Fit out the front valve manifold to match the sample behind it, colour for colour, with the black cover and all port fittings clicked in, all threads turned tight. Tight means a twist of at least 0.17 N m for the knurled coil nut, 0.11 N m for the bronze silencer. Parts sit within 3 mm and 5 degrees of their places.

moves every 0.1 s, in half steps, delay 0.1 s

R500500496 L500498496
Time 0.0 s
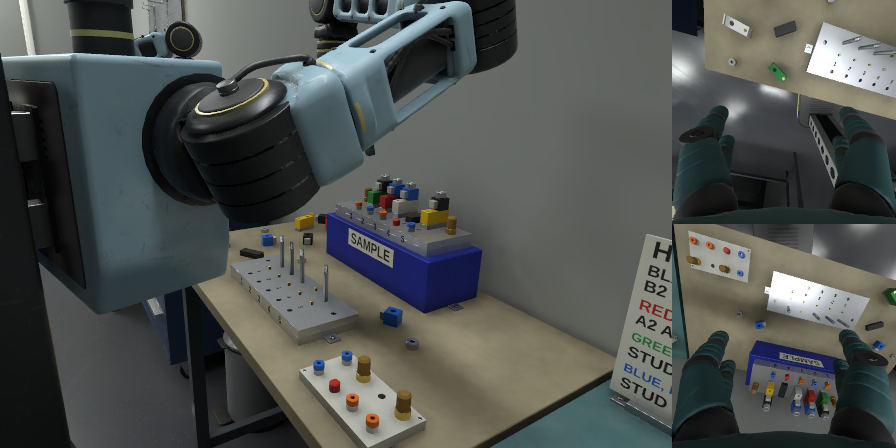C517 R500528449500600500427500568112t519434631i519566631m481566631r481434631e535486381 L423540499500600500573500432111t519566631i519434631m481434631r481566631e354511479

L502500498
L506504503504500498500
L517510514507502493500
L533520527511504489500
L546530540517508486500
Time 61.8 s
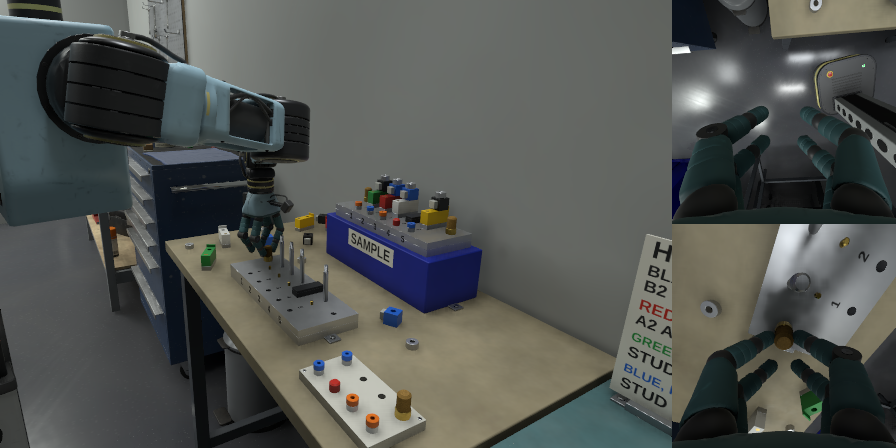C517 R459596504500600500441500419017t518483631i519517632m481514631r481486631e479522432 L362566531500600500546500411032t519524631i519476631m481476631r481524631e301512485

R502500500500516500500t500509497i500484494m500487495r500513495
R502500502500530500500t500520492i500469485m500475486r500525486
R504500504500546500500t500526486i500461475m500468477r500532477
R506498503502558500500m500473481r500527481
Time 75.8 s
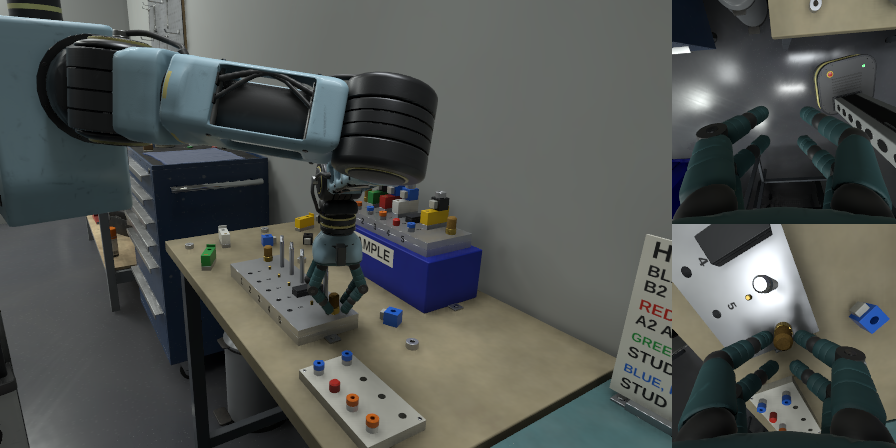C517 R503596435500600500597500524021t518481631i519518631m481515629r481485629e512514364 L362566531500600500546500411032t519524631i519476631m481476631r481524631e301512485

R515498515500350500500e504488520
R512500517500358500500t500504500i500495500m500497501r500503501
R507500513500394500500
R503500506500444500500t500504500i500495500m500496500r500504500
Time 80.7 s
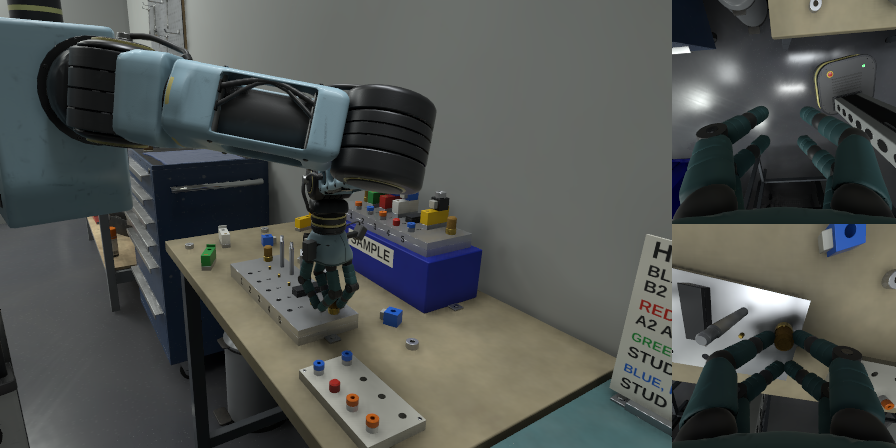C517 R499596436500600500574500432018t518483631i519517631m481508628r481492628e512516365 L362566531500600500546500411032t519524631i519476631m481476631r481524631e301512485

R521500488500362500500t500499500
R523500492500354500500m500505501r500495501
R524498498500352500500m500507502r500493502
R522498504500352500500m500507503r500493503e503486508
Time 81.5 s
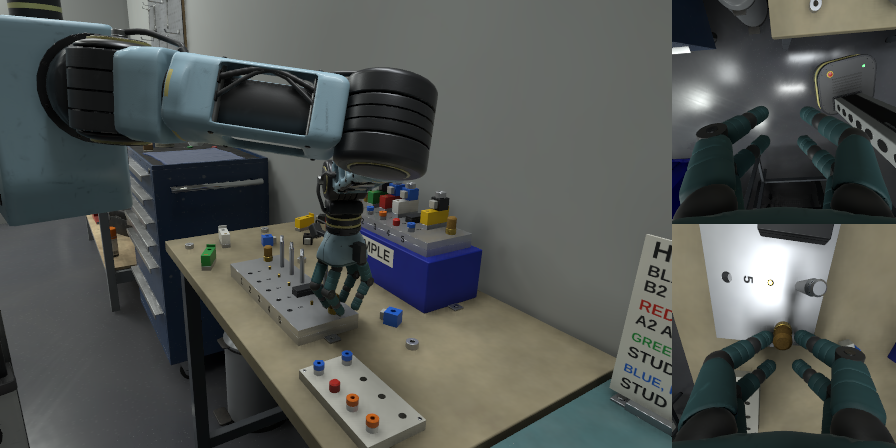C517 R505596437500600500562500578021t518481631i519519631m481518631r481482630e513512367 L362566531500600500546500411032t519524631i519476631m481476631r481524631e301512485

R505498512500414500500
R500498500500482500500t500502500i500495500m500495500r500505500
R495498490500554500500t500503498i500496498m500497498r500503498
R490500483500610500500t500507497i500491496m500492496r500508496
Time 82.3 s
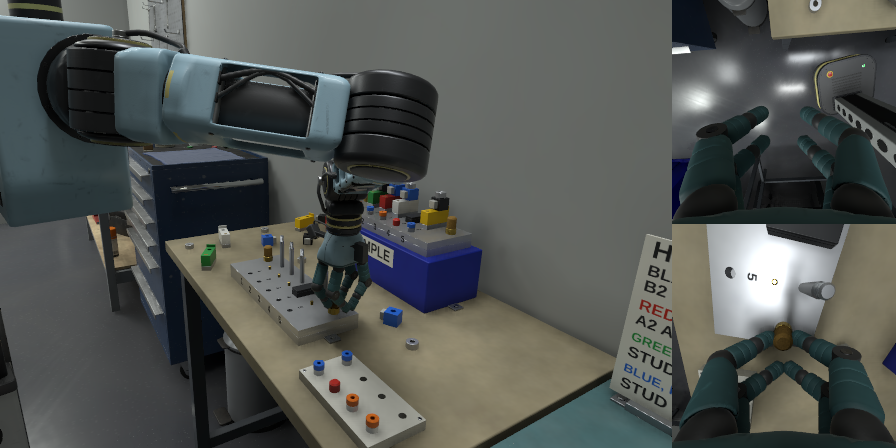C517 R504596436500600500586500551014t518485630i519514631m481506627r481493627e512514364 L362566531500600500546500411032t519524631i519476631m481476631r481524631e301512485

R476498496500650500500
R476498502500650500500
R477498506500650500500
R481498508500626500500t500505498i500492497m500497499r500503499
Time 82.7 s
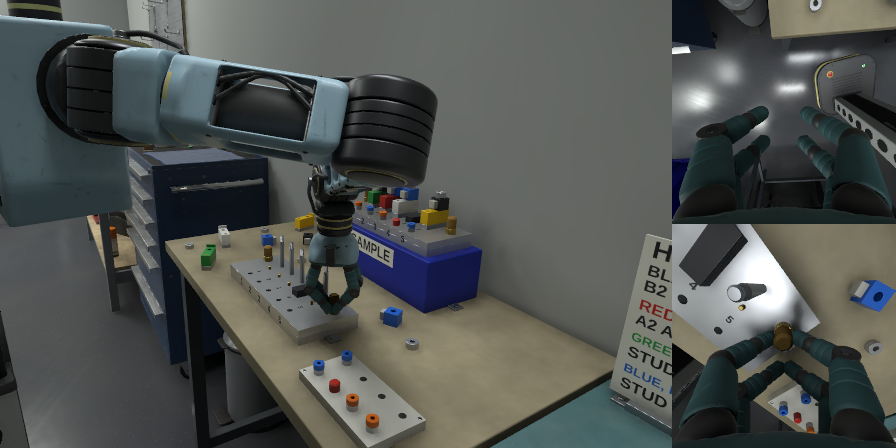C517 R500596435500600500594500467013t518485630i519515631m481506627r481494627e512515365 L362566531500600500546500411032t519524631i519476631m481476631r481524631e301512485

R489498507502586500500t500499500i500499500m500500499r500500499
R496498500502520500500t500498500i500502500m500502500r500498500
R505498493502446500500t500497500i500502500m500503500r500497500e500492498
R513500489500390500500
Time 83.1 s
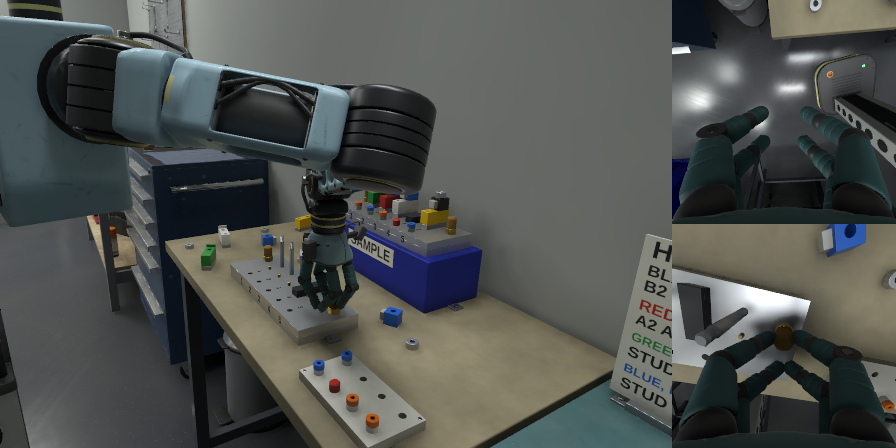C517 R499596436500600500571500430017t518483631i519517631m481508628r481493627e512516365 L362566531500600500546500411032t519524631i519476631m481476631r481524631e301512485

R519500490500362500500t500499500
R523500492500354500500t500501500
R524500498500352500500t500501500
R522498504500350500500i500501499m500504501r500496501e503486508
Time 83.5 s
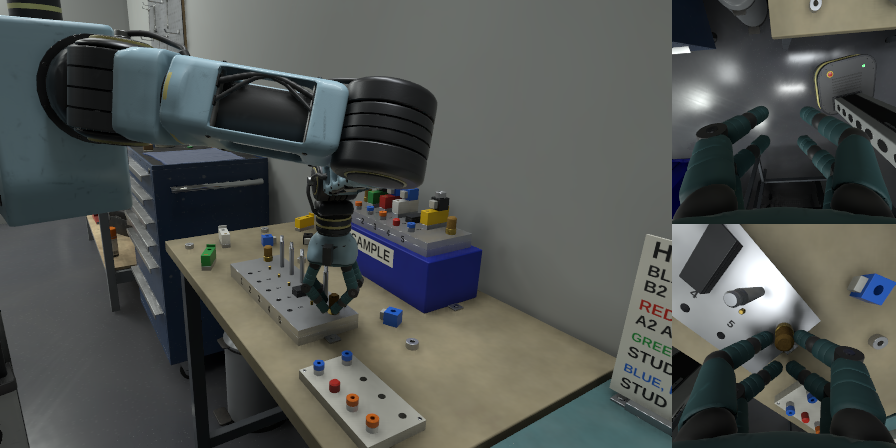C517 R502596435500600500600500503019t518482631i519518631m481510628r481491628e512514364 L362566531500600500546500411032t519524631i519476631m481476631r481524631e301512485

R521498508500350500500t500499500i500501500m500506502r500494502e504486516
R519498512500350500500m500506502r500494502e504488520
R514500517500350500500e504490520
R510500515500374500500t501504501i500495500m500499502r500501502
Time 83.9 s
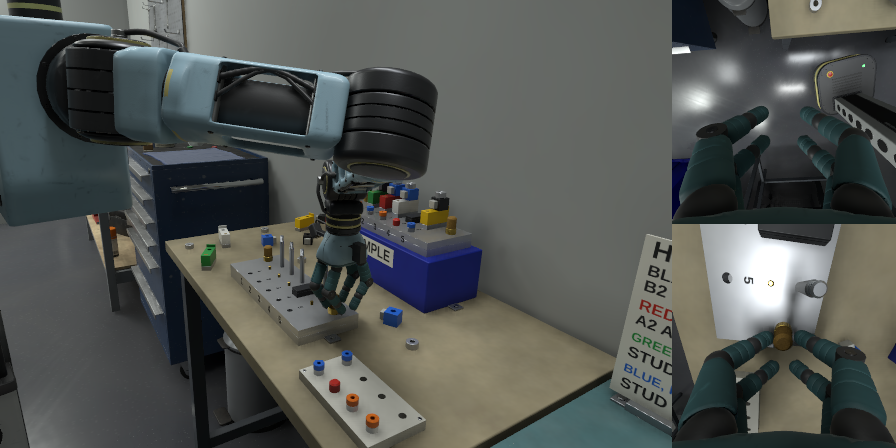C517 R505596437500600500562500578021t518481631i519519631m481515629r481485629e513512367 L362566531500600500546500411032t519524631i519476631m481476631r481524631e301512485

R505498512500414498500r500501502
R500498500500482498500t500502500i500495500r500502501
R497500490500554500500t500503499i500496499m500498499r500502499
R492500483500610500500t500507497i500491496m500493496r500508496
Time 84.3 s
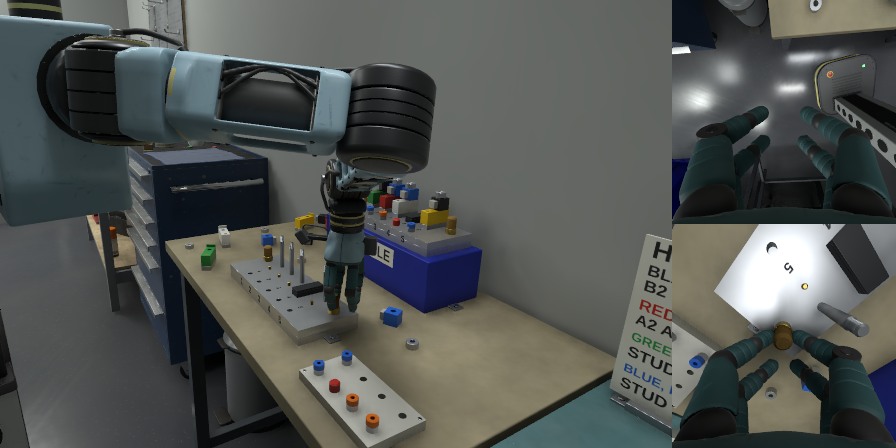C517 R506596439500600500526500597016t519483632i519515631m481514631r481486631e513512368 L362566531500600500546500411032t519524631i519476631m481476631r481524631e301512485

R486500479502638500500t500510495i500486493m500488494r500513494
R482500482502646500500r500510495
R479498486500648500500t500511496i500485494m500492497r500508497e499502488
R477498490500650500500r500506498
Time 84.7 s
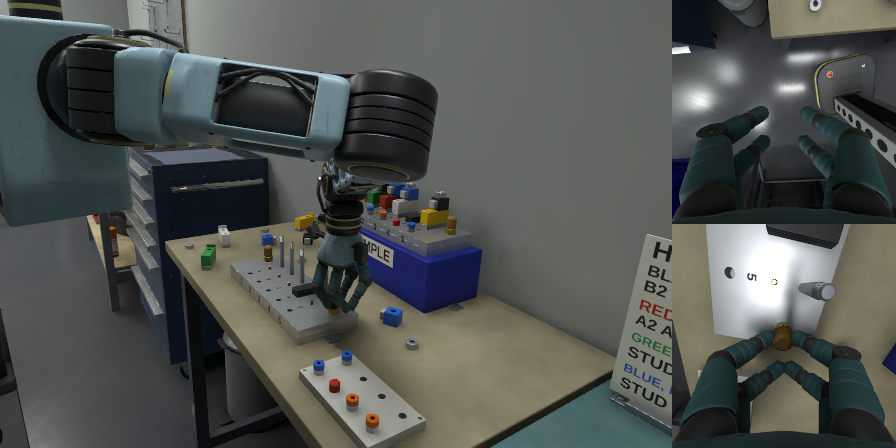C517 R504596436500600500586500551014t518484630i519514630m481507627r481494627e513514364 L362566531500600500546500411032t519524631i519476631m481476631r481524631e301512485

R476498496500650500500
R476498502500650500500
R477498506500650500500
R481498508502626500500t500505499i500492498m500497499r500503499
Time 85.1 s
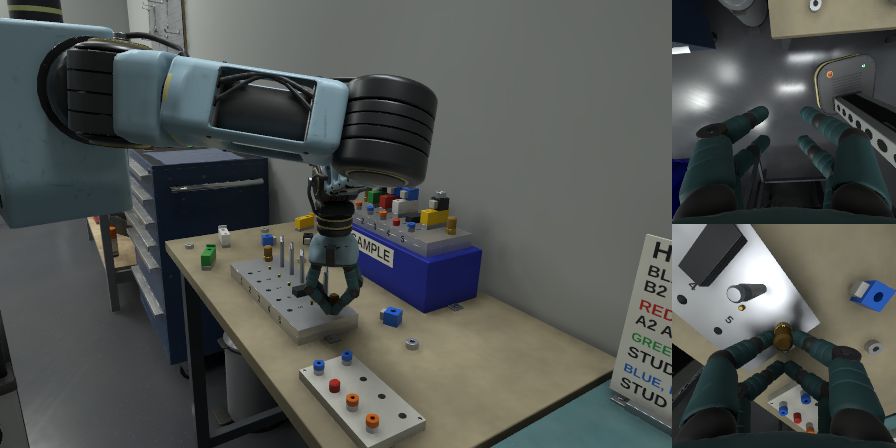C517 R501596435500600500597500478014t518485630i519515631m481506628r481494628e512515364 L362566531500600500546500411032t519524631i519476631m481476631r481524631e301513485

R487498507502586500500t500499500i500499500m500500499r500500499
R496498500502520500500t500498500i500502500m500502500r500498500
R505500493500446500500t500497500i500502499m500503500r500497500e500492500
R515500488500390500500
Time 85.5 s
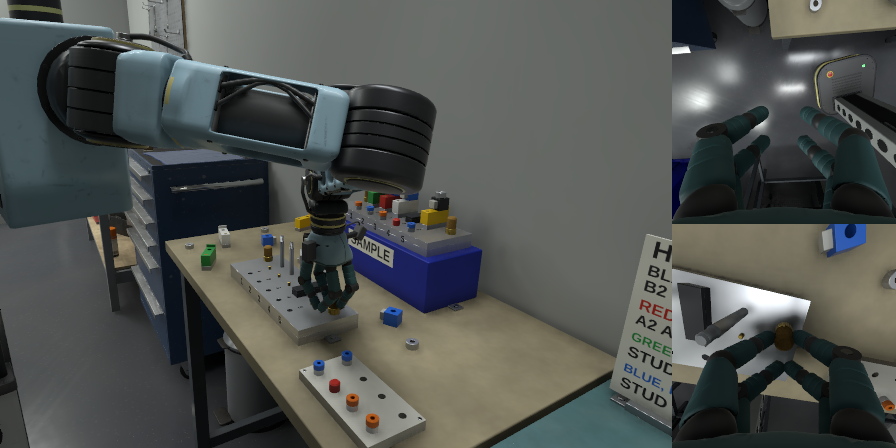C517 R499596436500600500573500432018t518483631i519517631m481508628r481492628e512516365 L362566531500600500546500411032t519524631i519476631m481476631r481524631e301513485

R519500490500362500500t500500499
R523500492500354500500t500501500
R524500498500352500500m500503500r500497500
R522498504500350500500t500499501i500501501m500506502r500494502e503486508
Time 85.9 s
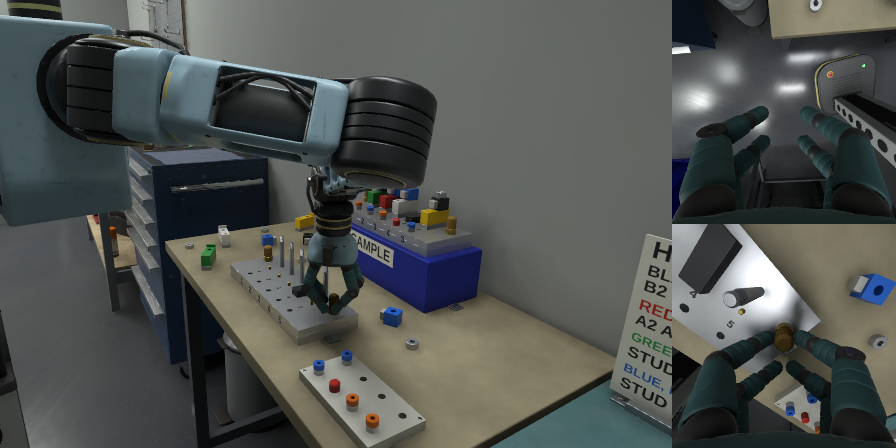C517 R502596435500600500600500503019t518482631i519518630m481510628r481491628e512514364 L362566531500600500546500411032t519524631i519476631m481476631r481524631e301512485

R521498508500350500500t500499500m500506502r500494502e504486516
R517498512500350500500r500495502
R514498517500350500500m500503501
R510500515500376500500m500503501r500497501
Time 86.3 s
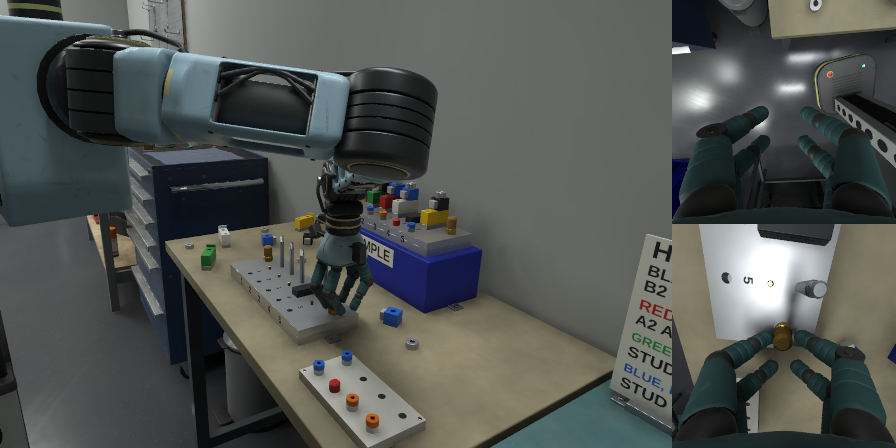C517 R505596437500600500562500578021t518481631i519519631m481516630r481485630e513512367 L362566531500600500546500411032t519524631i519476631m481476631r481524631e301512485

R505500510500424500500
Rm500502501r500498501
hold
Rr500499500
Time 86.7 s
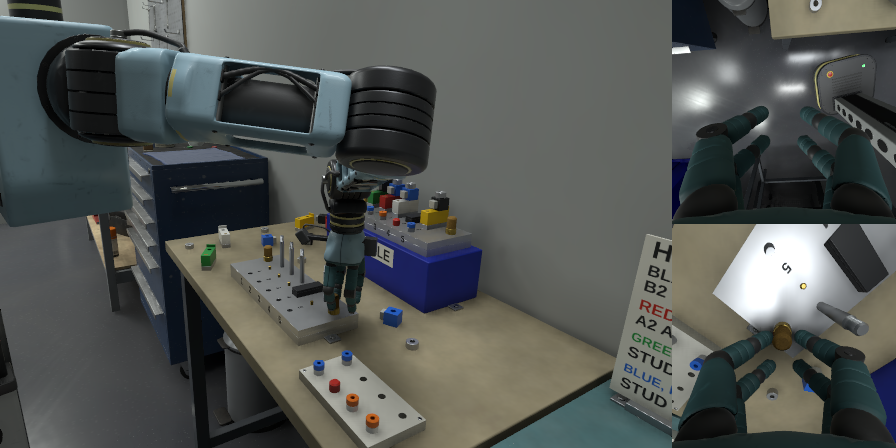C517 R506596439500600500523500597021t518481631i519519631m481518631r481482631e513512368 L362566531500600500546500411032t519524631i519476631m481476631r481524631e301512485

hold
R500498498500498500500t500504500i500494500m500495500r500505500
R500498498500494500500
R500498496500498500500t500502500m500495500
R497498490500538498500t500502499i500496498m500497499r500503499
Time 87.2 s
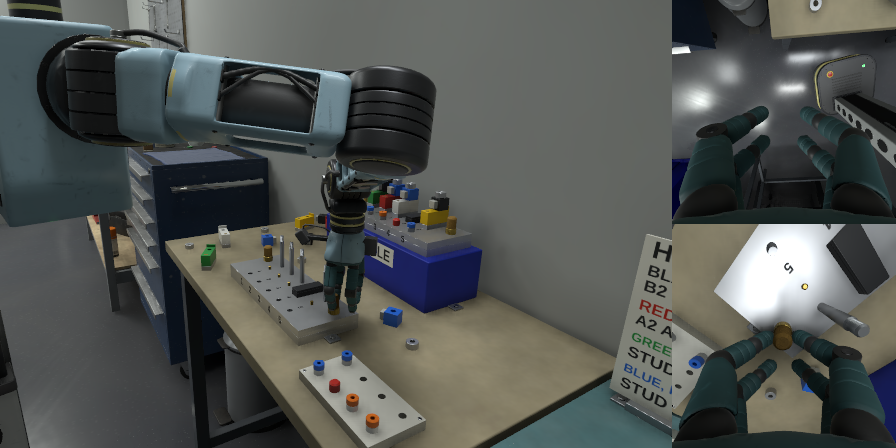C517 R506596439500600500521500598016t518483631i519515632m481515631r481485631e513512368 L362566531500600500546500411032t519524631i519476631m481476631r481524631e301512485

R494500482500588498500t500506497i500490495m500492496r500508496
R488500479500628500500t500510496i500484493m500488494r500512494e498500480
R484500479502644500500
R480498484502648500500i500484493m500493497r500507497
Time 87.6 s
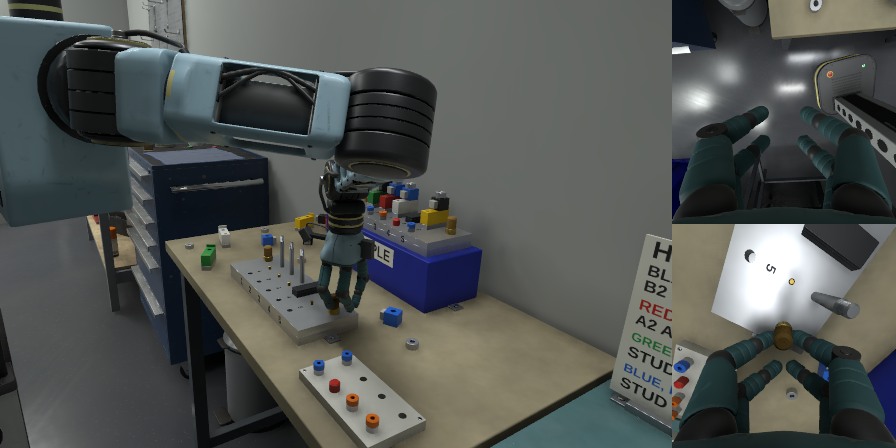C517 R506596437500600500557500582014t518484630i519515631m481508628r481492628e513513366 L362566531500600500546500411032t519524631i519476631m481476631r481524631e301512485

R479498488500648500500
R475498492500650500500
R476498498500650500500
R476500504502650500500e500506504
